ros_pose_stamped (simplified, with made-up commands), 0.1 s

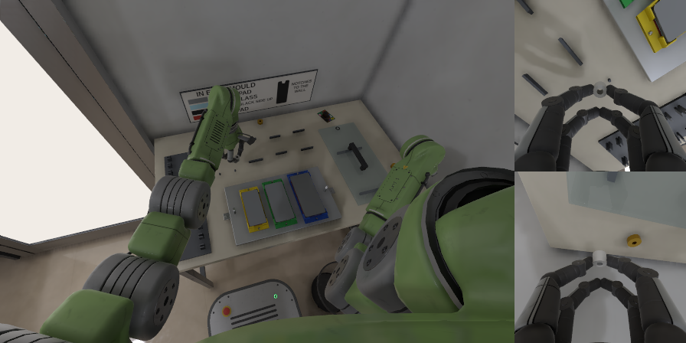R 366 -673 71, 14 -60 -79, 97 24 -1, 13, tips 18 -15 146, 18 15 146, -18 6 144, -18 -5 144. L 600 -59 67, 0 0 -100, -77 63 0, 13, tips 18 14 146, 18 -15 146, -18 -6 143, -18 5 143. Base. Head -15 58. Camera 102 -22 742, 51 -13 -85, -26 -97 0
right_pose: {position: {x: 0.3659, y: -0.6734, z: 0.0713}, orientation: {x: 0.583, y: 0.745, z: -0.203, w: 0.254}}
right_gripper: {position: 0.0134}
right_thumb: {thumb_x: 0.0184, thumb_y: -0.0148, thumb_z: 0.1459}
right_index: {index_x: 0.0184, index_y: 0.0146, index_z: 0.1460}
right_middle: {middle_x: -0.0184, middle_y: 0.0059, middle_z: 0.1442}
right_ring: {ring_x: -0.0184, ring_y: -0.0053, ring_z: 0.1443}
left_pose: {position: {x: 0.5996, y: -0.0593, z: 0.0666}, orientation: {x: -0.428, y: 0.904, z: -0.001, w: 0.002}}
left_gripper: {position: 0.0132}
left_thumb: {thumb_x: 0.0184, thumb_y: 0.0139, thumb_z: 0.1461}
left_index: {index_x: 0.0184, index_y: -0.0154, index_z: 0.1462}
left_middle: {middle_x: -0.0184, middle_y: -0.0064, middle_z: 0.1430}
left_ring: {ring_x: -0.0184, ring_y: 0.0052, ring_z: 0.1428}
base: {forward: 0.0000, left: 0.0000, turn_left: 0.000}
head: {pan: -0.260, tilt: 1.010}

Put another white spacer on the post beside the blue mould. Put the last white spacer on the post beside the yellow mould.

right_pose: {position: {x: 0.3715, y: -0.6196, z: 0.0804}, orientation: {x: 0.599, y: 0.732, z: -0.208, w: 0.249}}
right_gripper: {position: 0.0000}
right_thumb: {thumb_x: 0.0184, thumb_y: -0.0025, thumb_z: 0.1410}
right_index: {index_x: 0.0184, index_y: -0.0022, index_z: 0.1385}
right_middle: {middle_x: -0.0184, middle_y: -0.0059, middle_z: 0.1387}
right_ring: {ring_x: -0.0184, ring_y: 0.0064, ring_z: 0.1389}
left_pose: {position: {x: 0.5459, y: -0.0434, z: 0.0809}, orientation: {x: -0.509, y: 0.861, z: 0.000, w: 0.002}}
left_gripper: {position: 0.0000}
left_thumb: {thumb_x: 0.0184, thumb_y: 0.0021, thumb_z: 0.1409}
left_index: {index_x: 0.0184, index_y: 0.0027, index_z: 0.1391}
left_middle: {middle_x: -0.0184, middle_y: 0.0022, middle_z: 0.1390}
left_ring: {ring_x: -0.0184, ring_y: -0.0029, ring_z: 0.1389}
base: {forward: 0.0000, left: -0.0001, turn_left: 0.000}
